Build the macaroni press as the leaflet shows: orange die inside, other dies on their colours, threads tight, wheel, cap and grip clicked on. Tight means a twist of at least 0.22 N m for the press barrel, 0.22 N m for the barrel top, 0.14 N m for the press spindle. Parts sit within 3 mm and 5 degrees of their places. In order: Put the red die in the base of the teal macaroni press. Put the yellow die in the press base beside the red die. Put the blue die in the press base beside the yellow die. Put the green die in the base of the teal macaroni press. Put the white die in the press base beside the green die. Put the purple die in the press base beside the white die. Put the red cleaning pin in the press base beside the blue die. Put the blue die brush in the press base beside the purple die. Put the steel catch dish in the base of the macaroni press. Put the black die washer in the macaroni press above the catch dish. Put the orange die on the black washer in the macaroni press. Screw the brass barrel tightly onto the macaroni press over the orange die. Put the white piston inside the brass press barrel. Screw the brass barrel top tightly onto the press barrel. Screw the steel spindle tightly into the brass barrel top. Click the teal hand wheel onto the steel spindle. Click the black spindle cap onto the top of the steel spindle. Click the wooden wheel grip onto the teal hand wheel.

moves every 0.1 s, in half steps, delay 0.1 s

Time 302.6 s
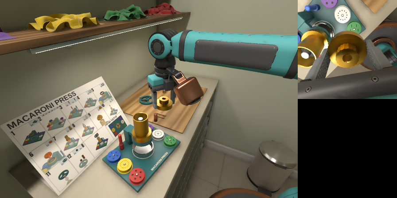C532 R509584373500600500589500545067

R416482452500450500500
R416488460500452500500
R422498468500458500500
R440512478499468502500
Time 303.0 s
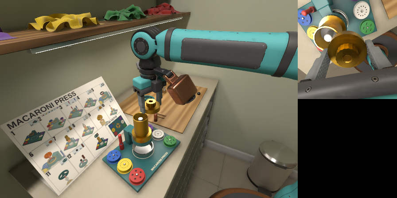C532 R496582365501600500574499568067

R460522486499478502500
R480518492
hold
R498500499
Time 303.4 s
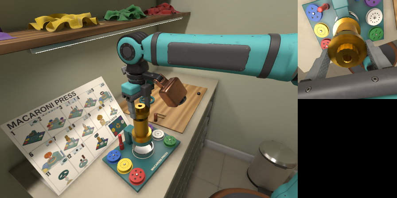C532 R489585363500600500565500576067

hold
R502498501
hold
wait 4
R504508501
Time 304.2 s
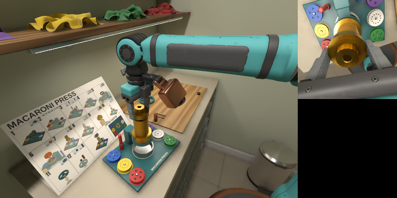C532 R489586363500600500564500576067

R504520501
R504526501
R502524501
R502514499
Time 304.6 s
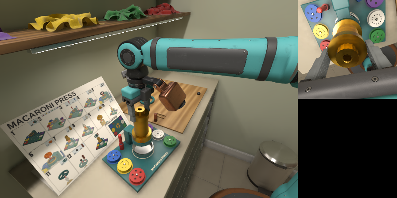C532 R489589363500600500565500576067

R502506499500508500500
R502500499500546500500
R502500499500590500500
R502500499500626500500
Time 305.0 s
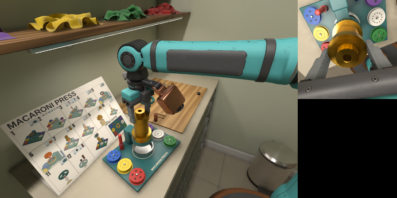C532 R489590363500600500578500562067

R502500499500640500500
R502500499500644500500
R502500501500646500500
R502500501500646500500
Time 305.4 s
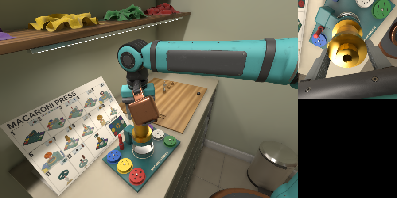C532 R489590363500600500599500488067

R502500501500648500500
R502500499500646500500
R502500499500646500500
R502500499500646500500
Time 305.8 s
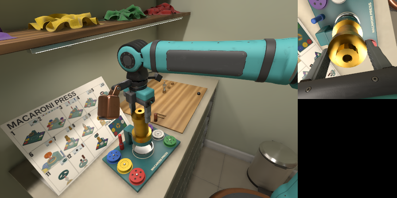C532 R489590363500600500558500419067

R502500499500646500500
R502500499500646500500
R502500499500646500500
R502500499500646500500
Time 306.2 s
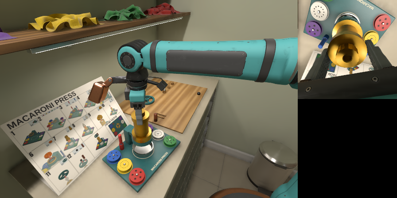C532 R489590363500600500480500402067

R502500501500644500500
R502500501500644500500
R502500499500646500500
R502500499500646500500
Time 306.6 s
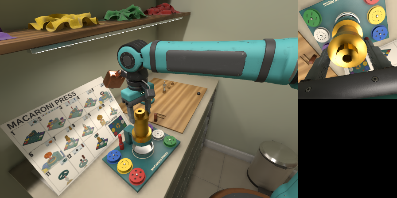C532 R489591363500600500415500448067

R502500499500646500500
R502500499500646500500
R502500499500646500500
R502500499500646500500
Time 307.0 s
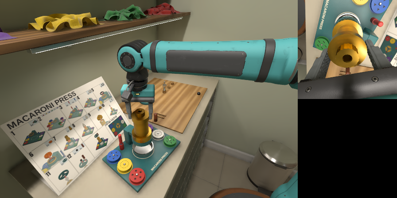C532 R489591363500600500404500528067

R502500499500644500500
R502500501500644500500
R502500501500646500500
R502500499500646500500
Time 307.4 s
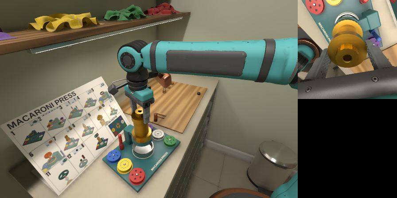C532 R489591363500600500454500589067

R502500499500638500500
R502500499500600500500
hold
R502500499500520500500
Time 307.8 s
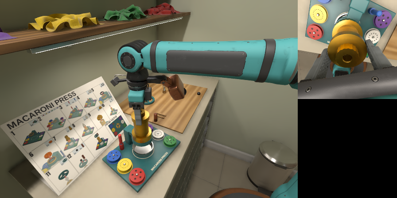C532 R489591363500600500515500599067

hold
hold
hold
R502502499500500500513
hold
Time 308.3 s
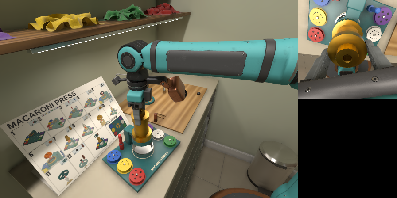C532 R489591363500600500518500598067

hold
hold
R502496501500474500500
R502496501500430500500
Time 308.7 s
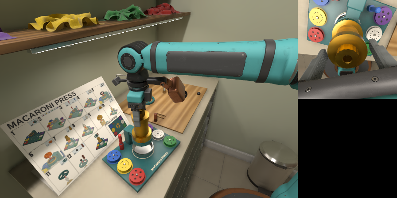C532 R489591363500600500518500598080

R502496501500390500500
R502498499500366500500
R502498499502358501500
R502498499502354501500
